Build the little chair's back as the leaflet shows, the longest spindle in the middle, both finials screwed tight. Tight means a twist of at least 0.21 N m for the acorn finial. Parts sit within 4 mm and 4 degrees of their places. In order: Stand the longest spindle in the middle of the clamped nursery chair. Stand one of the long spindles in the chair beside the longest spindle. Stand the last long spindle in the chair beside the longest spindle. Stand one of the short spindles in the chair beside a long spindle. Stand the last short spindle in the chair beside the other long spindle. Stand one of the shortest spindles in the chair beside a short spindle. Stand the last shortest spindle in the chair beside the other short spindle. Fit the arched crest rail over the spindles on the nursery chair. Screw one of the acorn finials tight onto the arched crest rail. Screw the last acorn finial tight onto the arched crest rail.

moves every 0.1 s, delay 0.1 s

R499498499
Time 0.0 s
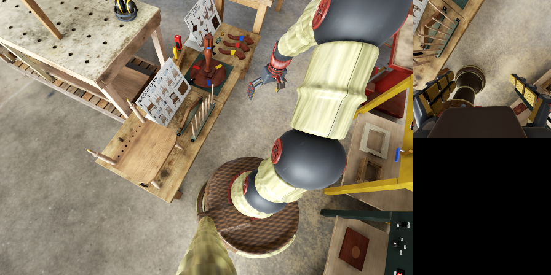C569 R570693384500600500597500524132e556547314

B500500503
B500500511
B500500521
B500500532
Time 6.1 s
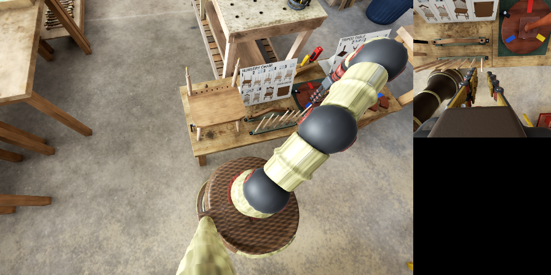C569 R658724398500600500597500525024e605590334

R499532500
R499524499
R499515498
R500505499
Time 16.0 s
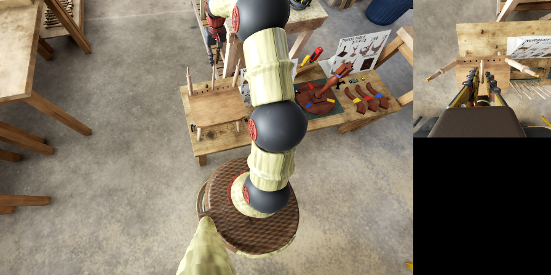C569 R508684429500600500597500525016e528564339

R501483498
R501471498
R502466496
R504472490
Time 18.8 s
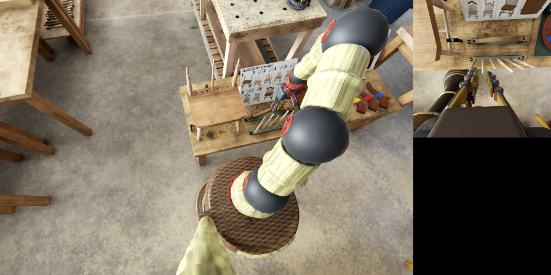C569 R600728384499600500597501525024e577571332

hold
hold
R499498499500501500500
R499499499
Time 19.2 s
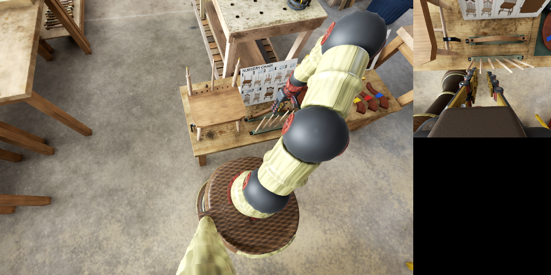C569 R602730384500600500597500525024e578573332

R498504498
R497511498
R497522498
R498528498
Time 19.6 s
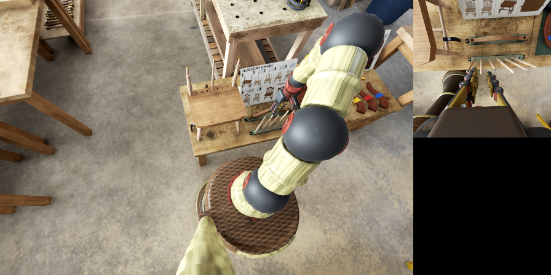C569 R601733384500600500597500524024e578574334

R498525498
R499516499
R499506499
hold
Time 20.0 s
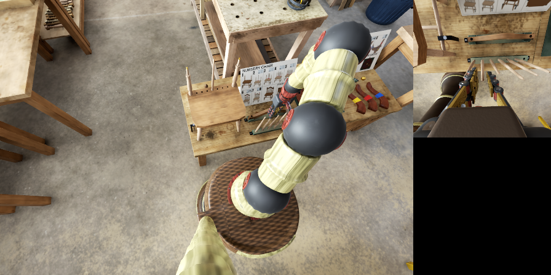C569 R600744383500600500597500524024e580582338

hold
R500498499500500500484
R500499499
hold
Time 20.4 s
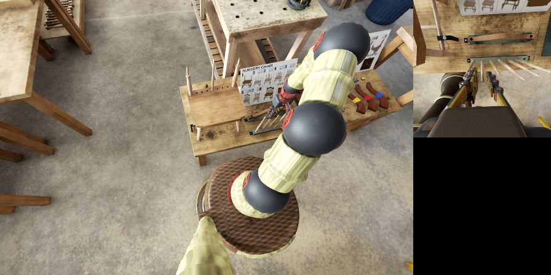C569 R601744384500600500597500524024e580583338

hold
hold
hold
hold
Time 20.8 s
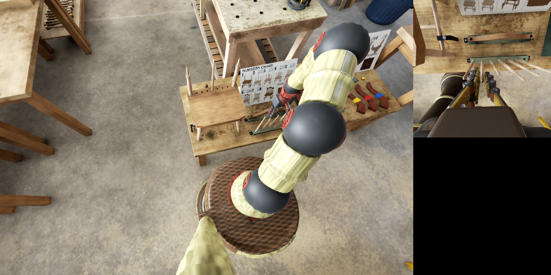C569 R601744383500600500597500524008e580583338

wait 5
R498498499
hold
hold
hold
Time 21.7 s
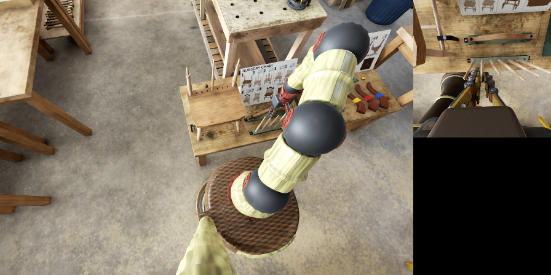C569 R600744383500600500597500524007e580583338

R499491499
R499482499
R499469501
R498458503
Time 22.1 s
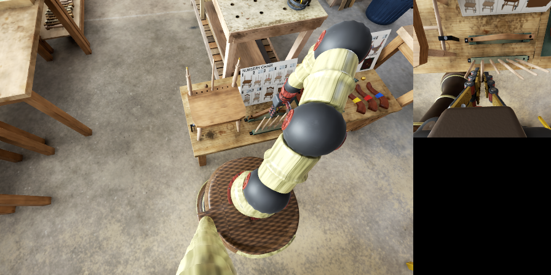C569 R600741383500600500597500524007e579580337

R497450510
R495447516
R493447520
R490448521
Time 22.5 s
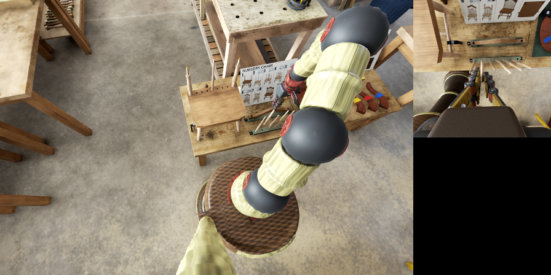C569 R599722388500600500597500524007e574568331

R486449520
R482449518
R476451515
R471452513
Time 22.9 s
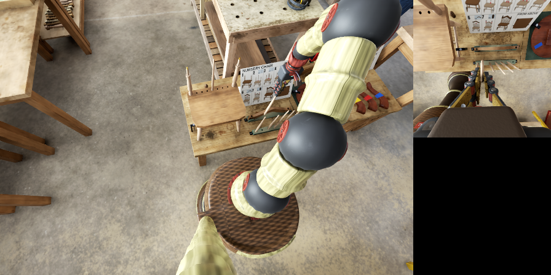C569 R593700396500600500597500524007e568558325

R465457509
R459461506
R454467503
R451471500
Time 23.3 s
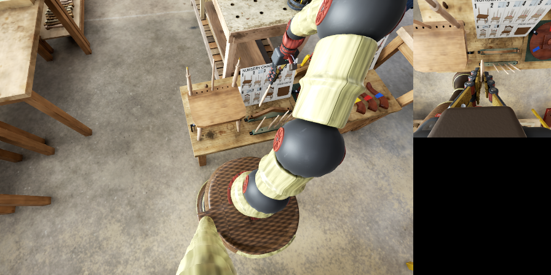C569 R579682401500600500597500524007e559549320

R448479495
R446484492
R445488491
R445491490
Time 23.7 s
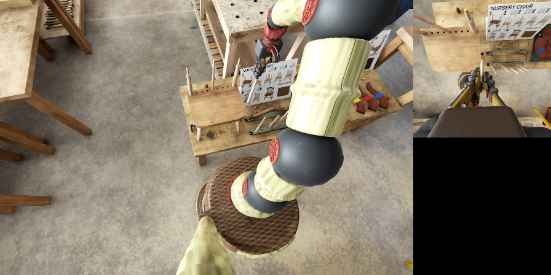C569 R558673400501600500597499524007e549544313

R445493493
R445495497
R445496504
R446497511
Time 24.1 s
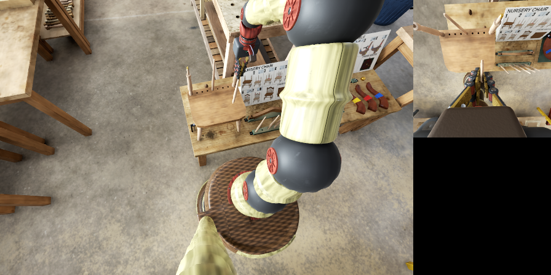C569 R535670397501600500597499524007e540541310

R449498519
R453500528
R460502536
R467503542
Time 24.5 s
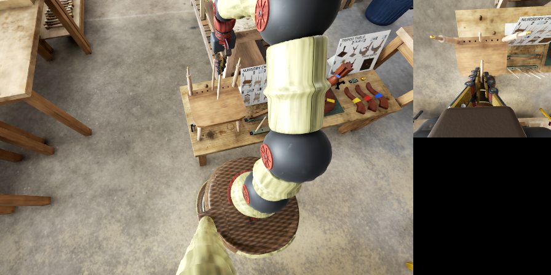C569 R513669405501600500597499524007e532545317

R476504544
R483504541
R491503531
R496501519
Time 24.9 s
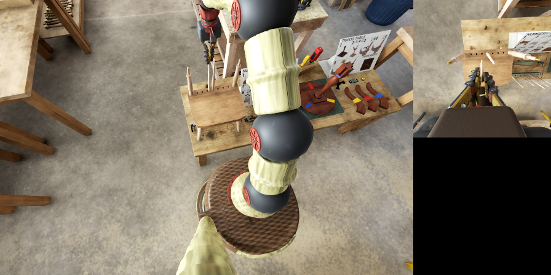C569 R501671422501600499597500524007e525556330

R500499507
hold
R502498499
hold
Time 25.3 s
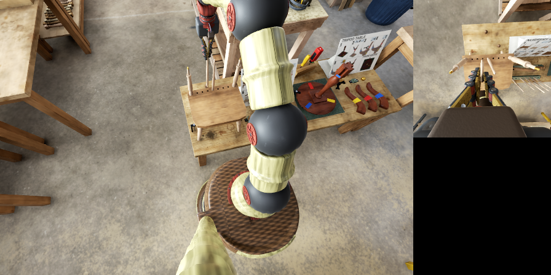C569 R499671427500600500597500524007e524559334

hold
hold
R503499500
R504499500
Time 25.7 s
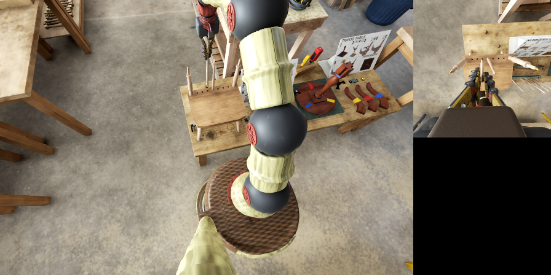C569 R499672427500600500597500524007e524559334

hold
hold
hold
hold
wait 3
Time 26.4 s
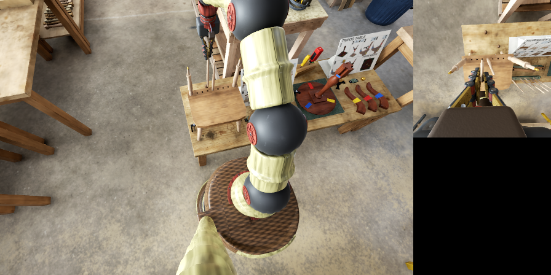C569 R500672427500600500597500524007e525559334

hold
R501503499
R501509498
R501517498
R501521498
R501520498
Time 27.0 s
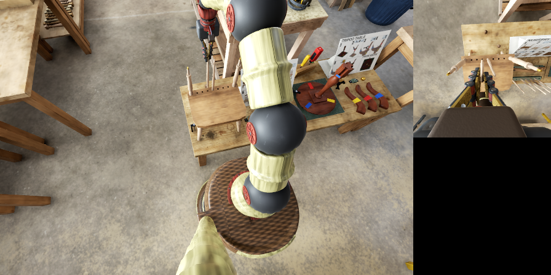C569 R499677427500600500597500524007e524562336

R501516498
R502512499
R502511499
R501509499
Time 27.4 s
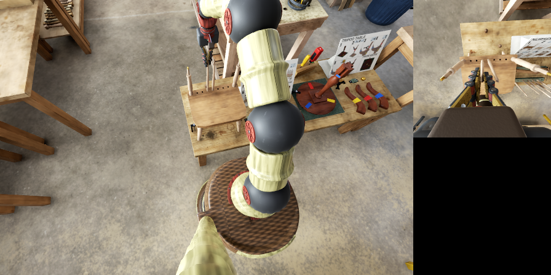C569 R499684427500600500597500524007e524564338

R501508499
hold
R502501498500500500497
hold
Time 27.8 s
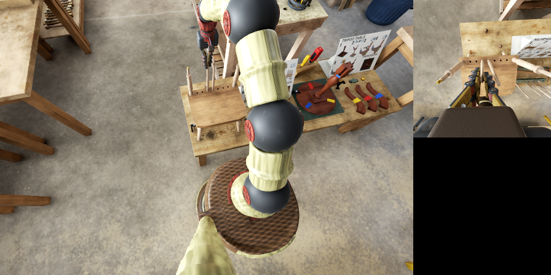C569 R499688427500600500597500524008e523566339

hold
hold
hold
hold
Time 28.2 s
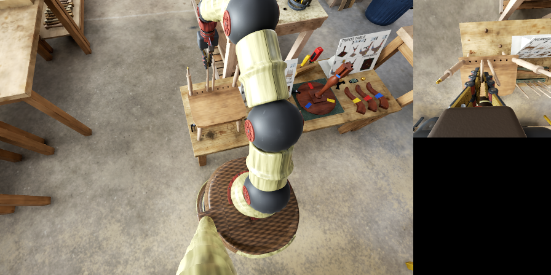C569 R499688427500600500597500524007e523566339

R501500498500500500509
hold
hold
hold
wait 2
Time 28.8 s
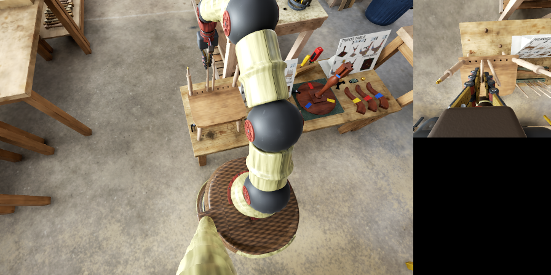C569 R499688427500600500597500524011e523566339

hold
hold
hold
hold
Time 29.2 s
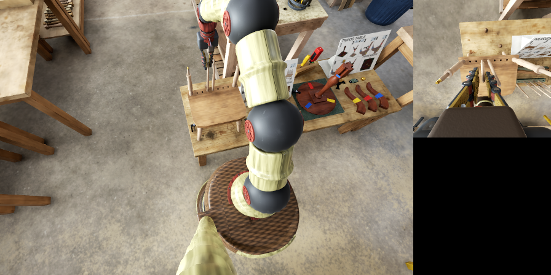C569 R499688427500600500597500524016e523566339

hold
hold
hold
hold
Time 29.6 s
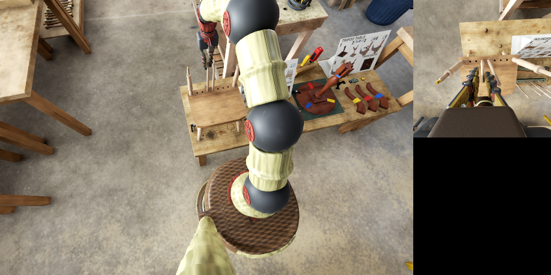C569 R499688427500600500597500524016e523566339

hold
hold
hold
hold
R501491499
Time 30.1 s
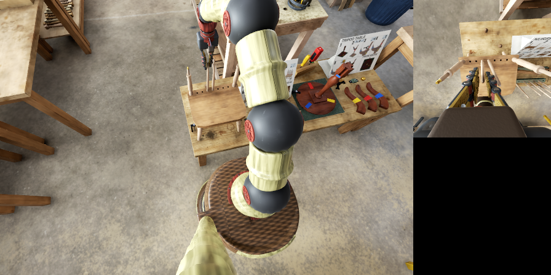C569 R499688427500600500597500524016e523566339

R501483499
R502472498
R502466496
R504471490
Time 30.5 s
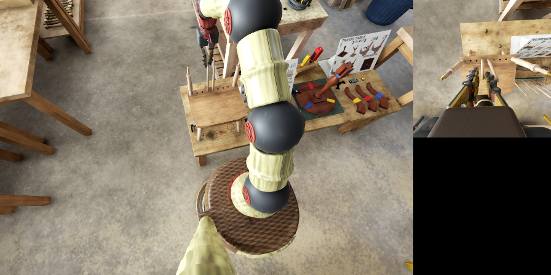C569 R499682426500600500597500524016e524563336

R507484483500500500508
R518499475
R529506472
R540512473
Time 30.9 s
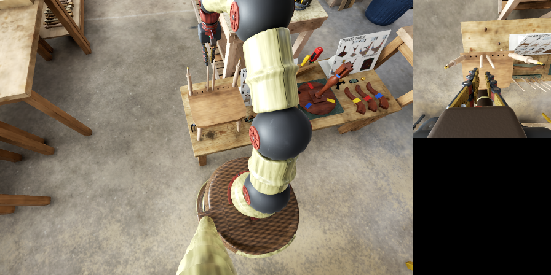C569 R503675420500600501597500524016e526556330

R547515477
R550519482
R551520485
R551519487
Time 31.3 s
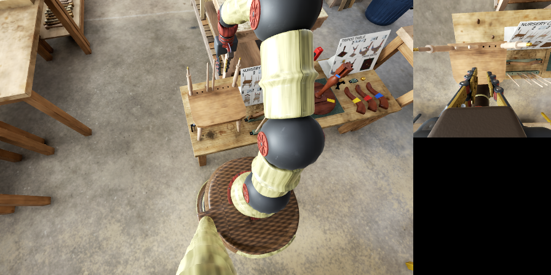C569 R521682411500600500597500524024e534552326

R551519487
R551519487
R551519487
R551519487
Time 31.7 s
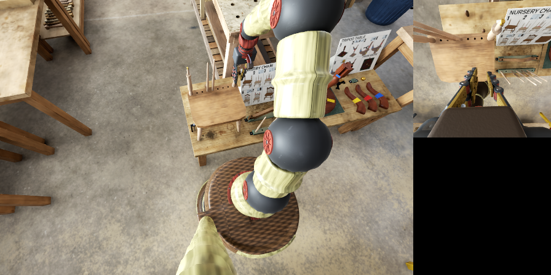C569 R546692406499600500597500524024e546554327

R551519488
R550519488
R550520487
R550519487
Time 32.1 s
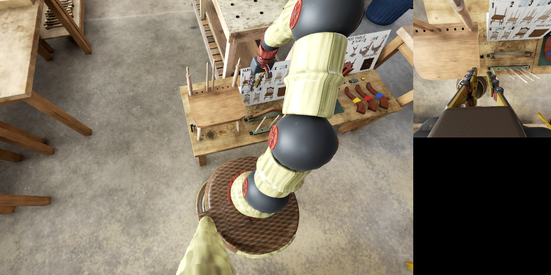C569 R564700402499600500597501524024e554557328

R550519488
R550519488
R549519488
R549519487
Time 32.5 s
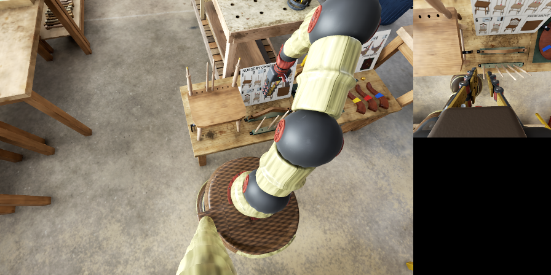C569 R586709397499600500597501524024e566562330

R549519487
R549520487
R548521489
R543522489
